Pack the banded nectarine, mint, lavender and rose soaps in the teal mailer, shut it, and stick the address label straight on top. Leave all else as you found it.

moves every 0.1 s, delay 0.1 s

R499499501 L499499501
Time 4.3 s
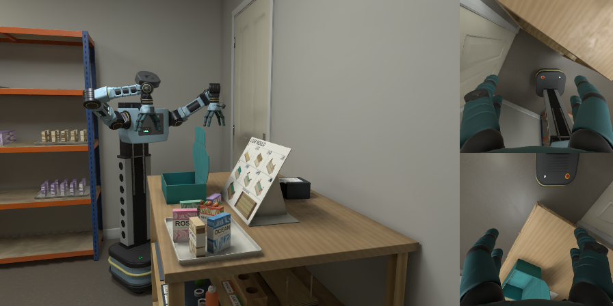C509 R387537722500600500568500573112t519434631i519566631m481566631r481434631e312496717 L476533786500600500432500427112t519566631i519434631m481434631r481566631e459491861

R499497501 L499497501
R499491501e501492500 L499491501e500492498
R499483501e501483500 L499483501e500484499
R499475501e502476500 L499475501e500476498
R499469501e502473500 L499469501e499474498
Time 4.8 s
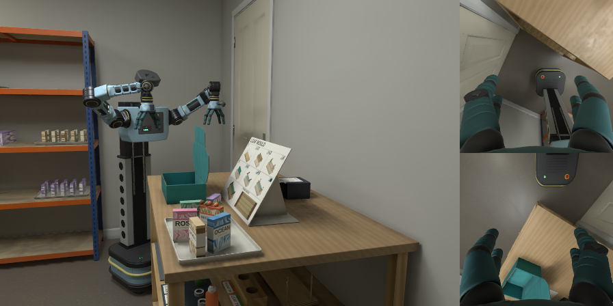C509 R387533722500600500568500573112t519434631i519566631m481566631r481434631e312494717 L476530786500600500432500427112t519566631i519434631m481434631r481566631e459489860

R499470501e502473500 L499470501e499474498
R500473501e502474500 L499473501e500475498
R500475501e502475500 L500475501e500475498
R500475501e502475500 L500475501e500475498
R499475501e501475500 L499475501e500476499
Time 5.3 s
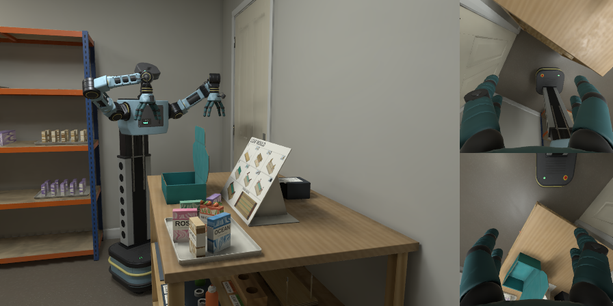C509 R387521722500600500568500573112t519434631i519566631m481566631r481434631e312482717 L476517786500600500432500427112t519566631i519434631m481434631r481566631e459477860

R499476501e501476500 L499476501e501476499
R499478501e501476499 L499478501e501477499
R499483501e500480499 L499483501e502480499
Le501488499
hold
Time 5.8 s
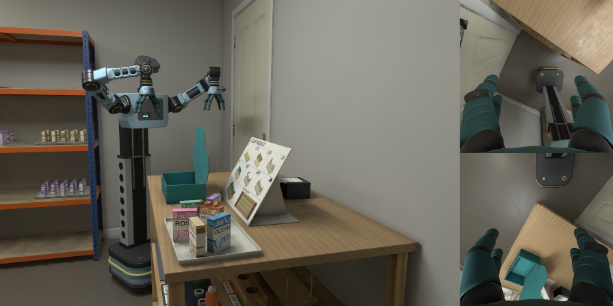C509 R387511722500600500568500573112t519434631i519566631m481566631r481434631e312472717 L476508786500600500432500427112t519566631i519434631m481434631r481566631e459467860

hold
hold
hold
B500499501
B500495505
B499488512
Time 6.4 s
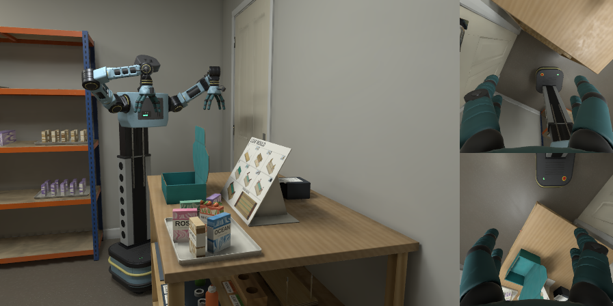C509 R387511722500600500568500573112t519434631i519566631m481566631r481434631e312471717 L476508787500600500432500427112t519566631i519434631m481434631r481566631e459466860

B498480520
B498473528
B498466535
B497459541
B497453547
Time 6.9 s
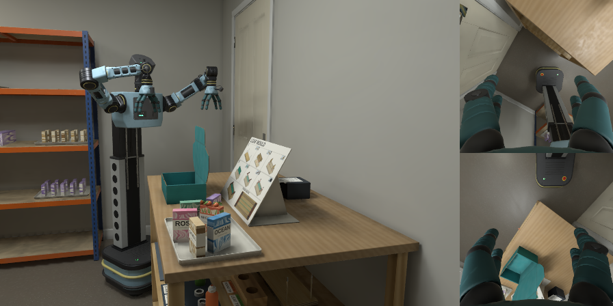C509 R388511717500600500561500579112t519434631i519566631m481566631r481434631e313471707 L470508790500600500439500421112t519566631i519434631m481434631r481566631e448466861

B497448553
B498443558
B498439562
B498436565
B497434567
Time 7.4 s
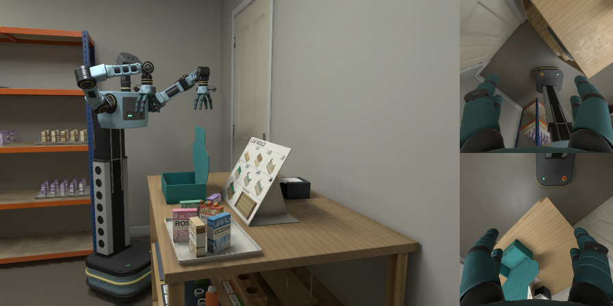C509 R391511706500600500543500590112t519434631i519566631m481566631r481434631e320471682 L456508794500600500457500410112t519566631i519434631m481434631r481566631e422466860

B497433568
B497433568
B498433568
B498434567
B498437564
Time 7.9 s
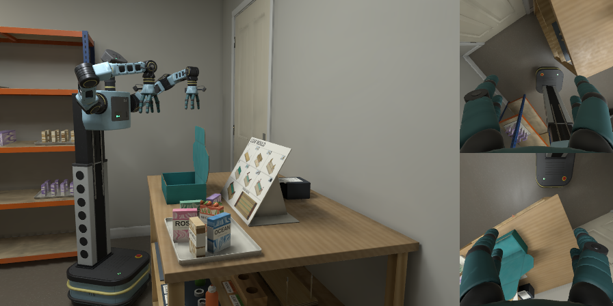C509 R398511694500600500519500598112t519434631i519566631m481566631r481434631e335471653 L439508795500600500480500402112t519566631i519434631m481434631r481566631e389466851

B497440560
B497444557
B497449552
B498455546
B498461540
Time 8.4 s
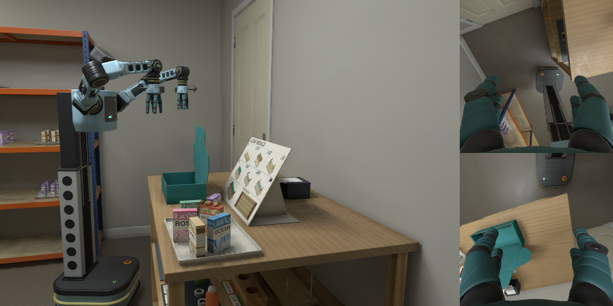C509 R405511685500600500498500600112t519434631i519566631m481566631r481434631e353471631 L424507793500600500501500400112t519566631i519434631m481434631r481566631e363466837

B498467534
B498475526
B498482518
B499490510
B500495504
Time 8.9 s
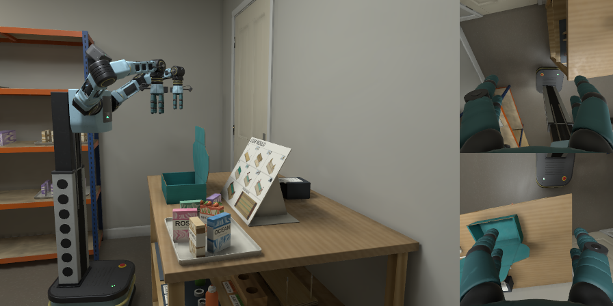C509 R410511681500600500488500599112t519434631i519566631m481566631r481434631e364471622 L418508791500600500511500401112t519566631i519434631m481434631r481566631e351466827

B501495502
B501489502
B501482504
B502475505
B502469507
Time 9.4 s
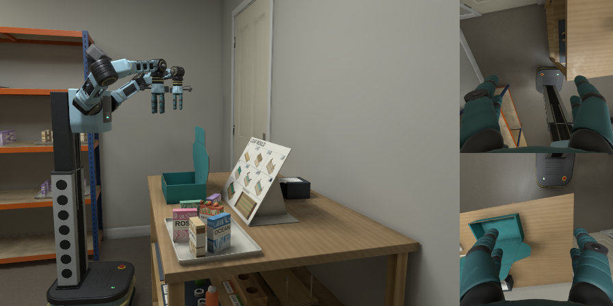C509 R411511679500600499487501599112t519434631i519566631m481566631r481434631e367471618 L418508788500600500513500401112t519566631i519434631m481434631r481566631e351466823

B503463508
B503457509
B504452510
B505448511
B505444512
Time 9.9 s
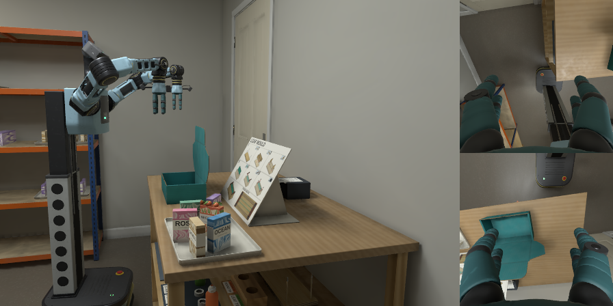C509 R417511660500600500484500599112t519434631i519566631m481566631r481434631e374471600 L420508770500600500516500401112t519566631i519434631m481434631r481566631e352466804

B505440513
B505437513
B506435514
B506433514
B506432515
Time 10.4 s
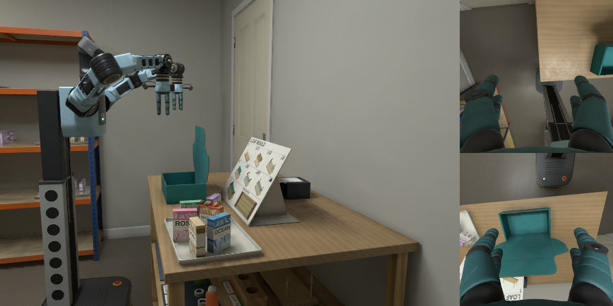C509 R427511633500600500479500598112t519434631i519566631m481566631r481434631e387471572 L425508743500600500521500402112t519566631i519434631m481434631r481566631e355466775

B506432514
B506433514
B506434514
B506436514
B505438513
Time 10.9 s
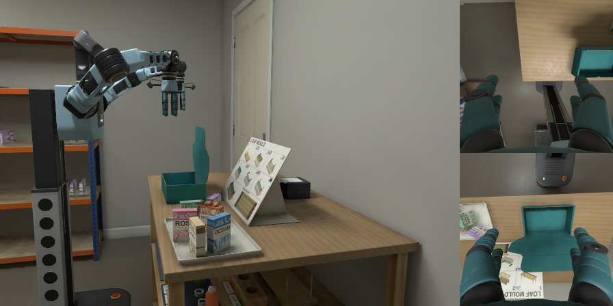C509 R440511605500600500474500597112t519434631i519566631m481566631r481434631e402471542 L432508714500600500526500403112t519566631i519434631m481434631r481566631e360466743

B505441512
B505445512
B505450511
B504454510
B503459509
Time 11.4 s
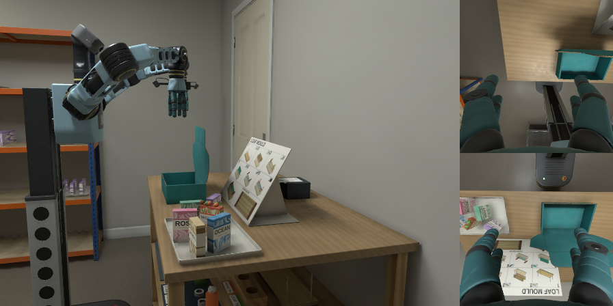C509 R451511582500600500470500595112t519434631i519566631m481566631r481434631e417471517 L439508691500600500530500405112t519566631i519434631m481434631r481566631e365466716

B503465508
B502471506
B502478504
B501484503
B501491502
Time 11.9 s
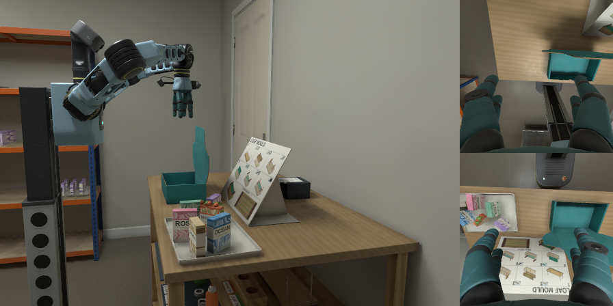C509 R458511570500600500468500595112t519434631i519566631m481566631r481434631e426471503 L443507679500600500532500405112t519566631i519434631m481434631r481566631e369466701

hold
hold
R504511493500505500500t500501500i500499500m500499500r500501500
R510525483500510500500t500504501i500493502m500493502r500507502
R518541471500515500500t500504500i500496500m500496500r500504500
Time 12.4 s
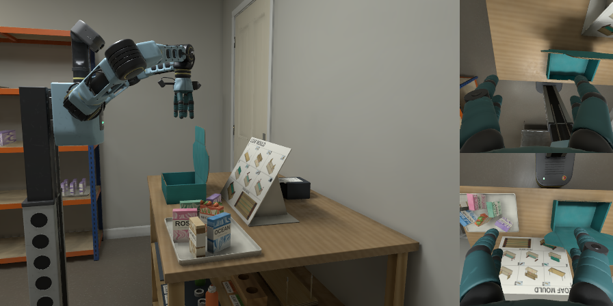C509 R459513569500600500470500595112t519435631i519565631m481565631r481435631e427471501 L442508679500600500532500405112t519566631i519434631m481434631r481566631e370466699

R523550465500518500500t500506502i500490503m500490503r500510503
R525556461500520500500t500503499i500498499m500498499r500502499e495525480
R526557461500522499500t500501500i500498500m500498500r500502500
R525557462500522499500t500509501i500487502m500487502r500513502
R525557462499522499500t500503500i500498499m500498499r500501499
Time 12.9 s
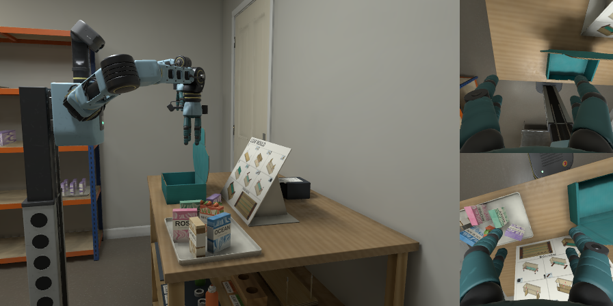C509 R470536553499600500499500600101t519440632i519558632m481558632r481442632e425482492 L443508678500600500532500405112t519566631i519434631m481434631r481566631e370466699

R525557461499521499500t500502499r500500498
R525555462499521499500t500500498i500503497m500503497r500497497e500525493
R522548467500518499500t500502499i500500498m500500498r500501498
R517538474500515499500t500504499i500497499m500497499r500504499
R511524483499510499500t500505501i500493501m500493501r500508501
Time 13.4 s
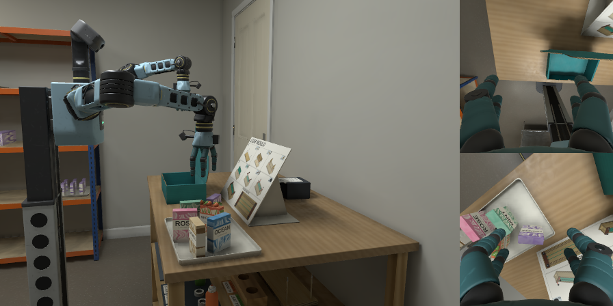C509 R481560538499600500529500596092t519446631i519554631m481554631r481446631e424493488 L443508678500600500532500405112t519566631i519434631m481434631r481566631e370466699

R505513491t500511501i500484501m500484501r500516501
R502505497500502499500t500501500i500499500m500499500r500500501
R500501499500501499500t500498499r500496499
Rr500493499
hold
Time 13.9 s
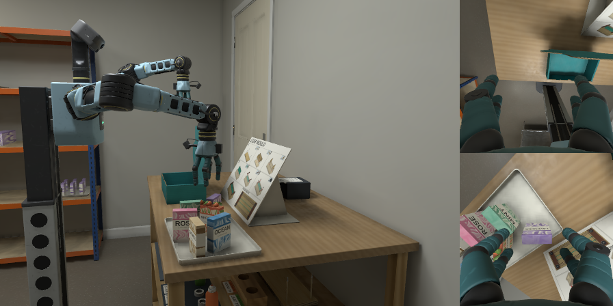C509 R484565534500600500536500593082t519450631i519549631m481549631r481451632e425495487 L443508678500600500532500405112t519566631i519434631m481434631r481566631e370465699

Rt500499500
hold
hold
hold
R498498500
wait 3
R499504500t500501500i500499500m500499500r500501500
R500508500500499500500t500506501i500493501m500493501r500507501
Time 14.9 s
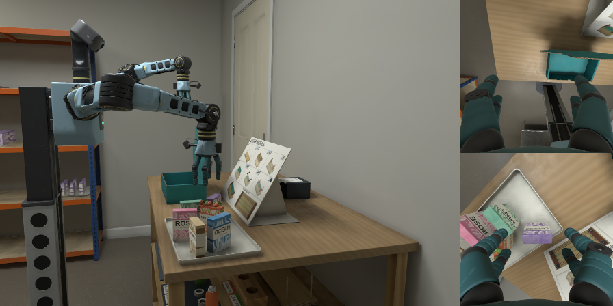C509 R484565534500600500536500593086t519449631i519551631m481551631r481449631e424495487 L443508678500600500532500405112t519566631i519434631m481434631r481566631e370465699

R501511500t500503500i500497500m500497500r500503500
R501512500t500506501i500492501m500492501r500508501
R501512500t500499500i500501500m500501500r500499500
R501512500500499499500t500499500
R501515499i500503499m500503499
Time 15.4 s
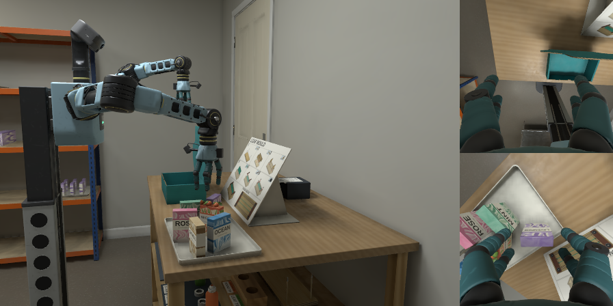C509 R484569534500600500535500594075t519454632i519545632m481545632r481455632e426496488 L443508678500600500532500405112t519566631i519434631m481434631r481566631e370465699

R501519499
R500524499
R499527500
R499525500
R499519500
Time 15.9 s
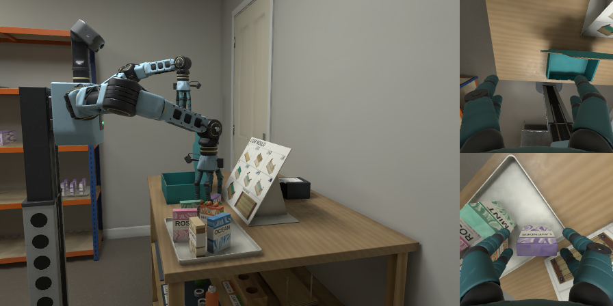C509 R485579534500600500534500594080t519452631i519548631m481548631r481452631e427498490 L443508678500600500532500405112t519566631i519434631m481434631r481566631e370465699

R499511500
hold
hold
Rt500505500i500493500m500493500r500505500
Rt500511500i500489500m500489500r500511500
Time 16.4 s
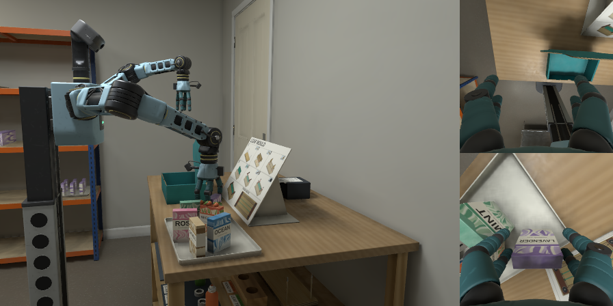C509 R485584534500600500534500594080t519452631i519548631m481548631r481452631e428500491 L443508678500600500532500405112t519566631i519434631m481434631r481566631e370465699

Rt500511500i500494500m500494500
Rt500504500i500495500m500500501r500504500
Rt500501500i500497500m500496500
Rt500507499i500486499m500484499r500513499
Rt500515497i500475496m500472496r500525496
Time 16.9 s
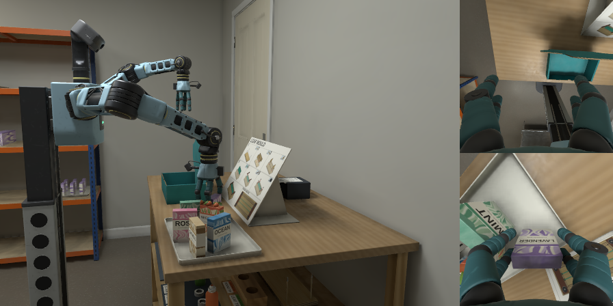C509 R485584534500600500534500594062t519462631i519539631m481544631r481458632e428500491 L443508678500600500532500405112t519566631i519434631m481434631r481566631e370465699

Rt500519496i500470493m500466493r500533493
Rt500495501i500507501m500495500r500506500
Rm500495500r500506500
Rm500493500r500507500
Rm500492500r500509499
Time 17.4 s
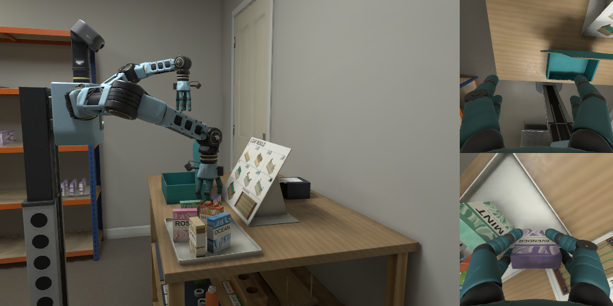C509 R485584534500600500534500594042t519468631i519526630m481542631r481458631e428500491 L443508678500600500532500405112t519566631i519434631m481434631r481566631e370465699

Rm500491500r500510499
Rm500490500r500511499
R499496501m500488499r500512499
R499482501m500487499r500513499
R499465501500499501500m500486499r500514499
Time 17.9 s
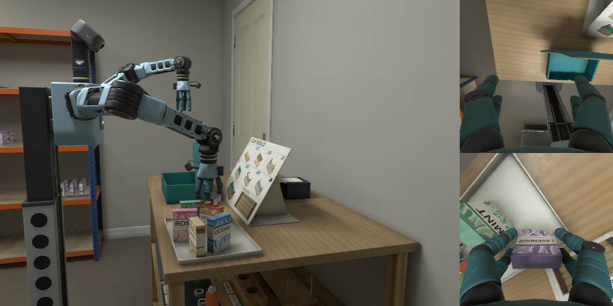C509 R485584534500600500534500594056t519463631i519536631m481542631r481458631e428500491 L443508678500600500532500405112t519566631i519434631m481434631r481566631e370465699

R498447501m500485499r500515499
R498436501m500484499r500516499
R495431505500499500500r500517499
R490433513500497500500m500483498r500518498
R478453532500492500500m500482498r500519498
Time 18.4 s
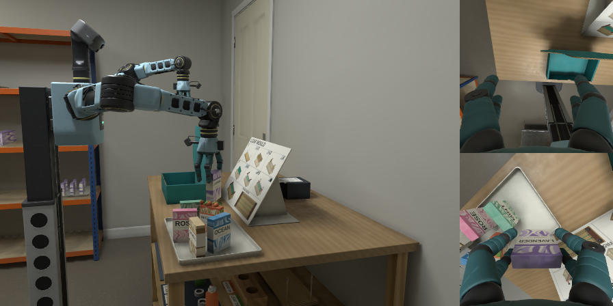C509 R485559535500600500533500594056t519463631i519536631m481542631r481459631e425496487 L443508678500600500532500405112t519566631i519434631m481434631r481566631e370465699

R466475552500487500500m500481498e509488511
R457494567499484499500m500480498r500520498e516488519
R455503574499483497500m500479498r500521498e521487526
R457508576499483493500m500478497r500522497e524488531
R461511577500482489500m500477497r500523497e527487540
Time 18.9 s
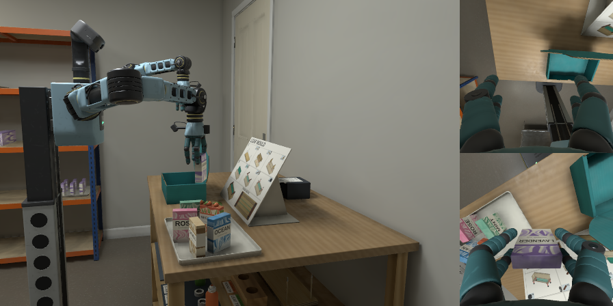C509 R470552559503600499513501599056t519463631i519536631m481542631r481459631e428491492 L443508678500600500532500405112t519566631i519434631m481434631r481566631e370466699

R464514578500482485500m500476497r500524497e529488549
R467516579501482483500m500475496r500524496e529489558
R469517578503482482500m500474496r500525496e526492565
R471516576504483482500r500526496
R474514565504485484500m500473495r500527496
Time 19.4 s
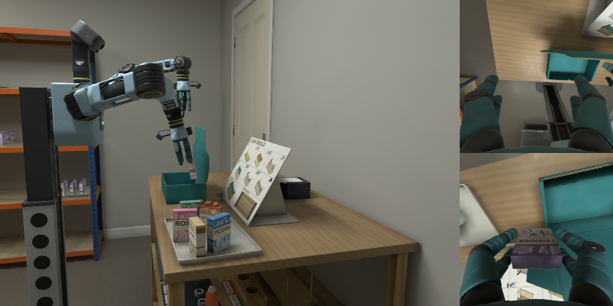C509 R456558593526596502487501599056t519463631i519536631m481541631r481459631e440485514 L443508678500600500532500405112t519566631i519434631m481434631r481566631e370466698

R478512553504488487500m500472495r500528495
R485508535503491491500m500471495
R491504521503494495500m500470494r500529495
R495502509m500469494r500530494
Rr500531494
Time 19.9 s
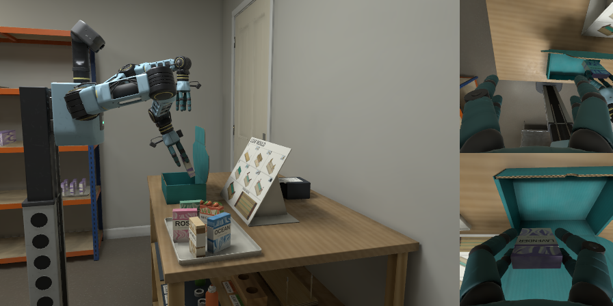C509 R449562611540591511473501596056t519463631i519536631m481541631r481459631e445485535 L443508679500600500532500405112t519566631i519434631m481434631r481566631e370466699

Rm500468493
Rm500467493r500532494
Rr500533493
R500501500500500499500m500466492r500534493
R505514502m500465492r500534492
R512529505m500464492r500535492e503513512
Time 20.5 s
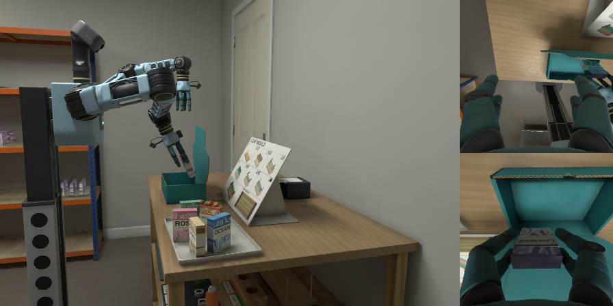C509 R449563612540591512472500596056t519463631i519536631m481541631r481459631e445486536 L443508678500600500532500405112t519566631i519434631m481434631r481566631e370466699

R517541507m500463491r500536492
R518546507r500536491
R512545505m500462490r500537491
R503540501500499501500m500461490r500538491
R490529497498499509500r500539490
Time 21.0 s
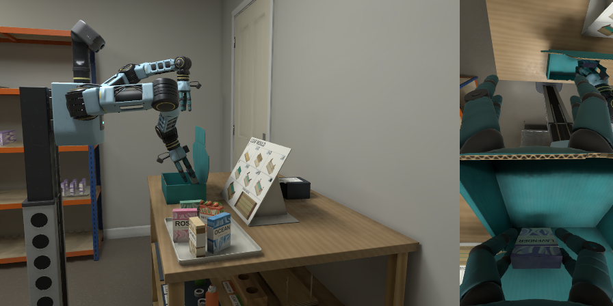C509 R456581615540591511472500596056t519463631i519536631m481541631r481459631e446495542 L443508679500600500532500405112t519566631i519434631m481434631r481566631e370466699

R479521493495500517500m500460489
R474517492493500525500r500540489
R474521491492500528500m500459489r500541489
R480526494493500527500e500519503
R486528495494500523500m500458488r500542488
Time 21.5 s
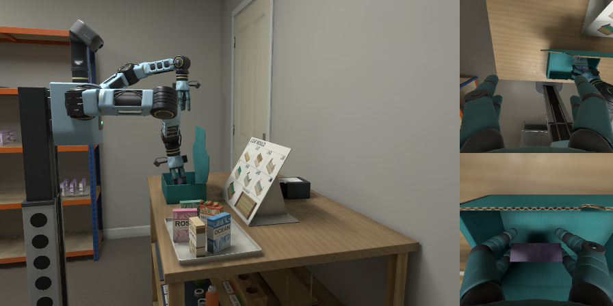C509 R446591612513599503471500596056t519463631i519536631m481541631r481459631e447502542 L442507678500600500532500405112t519566631i519434631m481434631r481566631e370466699

R491523497496500515500
R494517497497500509500t500501500i500499500m500463491r500537491
R496509498t500496500i500503500m500480498r500520498
Rt500488500i500512500m500500501r500500501
R498501499t500482500i500518500m500512500r500488500
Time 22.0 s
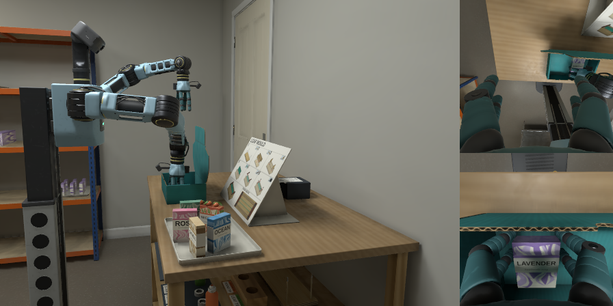C509 R443599611494600498471500596059t519462631i519537631m481541631r481459631e446509544 L443508678500600500532500405112t519566631i519434631m481434631r481566631e370466698

R499500499i500516500m500514500r500486500
Rm500514499r500486499
Rm500507499r500493499
Rr500498500
hold
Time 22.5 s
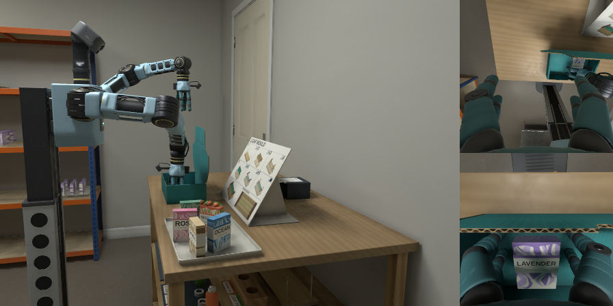C509 R443599611494600498471501596092t519445631i519554631m481556631r481444631e446509545 L443508678500600500532500405112t519566631i519434631m481434631r481566631e370466698

Rr500501500
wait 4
R499500498
hold
R500500498
hold
hold
hold
R499481499501500499500
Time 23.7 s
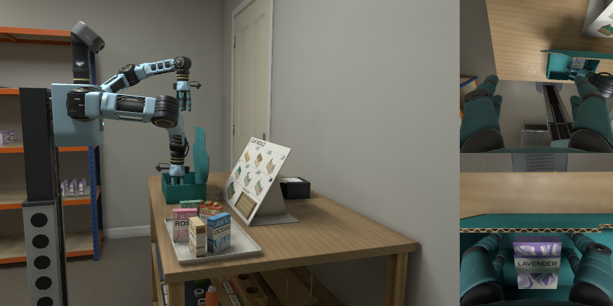C509 R443599611494600498471501596093t519445631i519554631m481556631r481445631e446509544 L443508678500600500532500405112t519566631i519434631m481434631r481566631e370466698

R499461499502500498500
R499443499502500497500
R499436496501501497500m500499501e500466484
R503438483500508498500e498465475
R509446466500517500500m500498500r500501500
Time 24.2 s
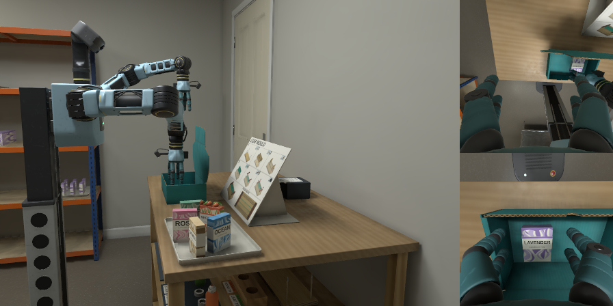C509 R443580610498600500472499596093t519445631i519554631m481555631r481445631e447500539 L443508678500600500532500405112t519566631i519434631m481434631r481566631e370466698

R516465445499528503500t500504500i500494501m500492501r500507501
R521482429499536505500t500499500i500501500m500501500r500501500
R524494420500540507500t500503501i500495501m500495501r500506501e477501424
R524498416501541507500t500500499i500501500m500501500r500499500e469505425
R523499416501542507500t500501499i500501499m500501499r500498499e462508429
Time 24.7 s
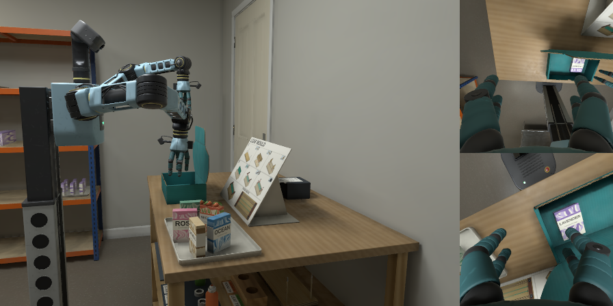C509 R452568584493600503518499598089t519447632i519552632m481552632r481449632e442493514 L443508678500600500532500405112t519566631i519434631m481434631r481566631e370466699

R523499416501542507500t500498499i500503499m500502499r500498499e457511436
R523499417502542506500t500499500i500500499m500501499
R523499417503542506500t500502500i500500499r500501500
R523500416504542505500t500502500i500499500m500499500r500501500
R523500417504541504500i500499500m500498500r500502500
